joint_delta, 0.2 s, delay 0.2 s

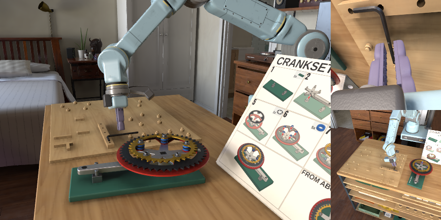R joints 17 59 12 78 -4 54 -31, 669 -43 877, 1 32 -95, 0 -95 -32, 10. Torso joints 581. Base. Camera 822 714 1156, -34 -89 -29, -93 35 1

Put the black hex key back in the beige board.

R291479297527391442706500
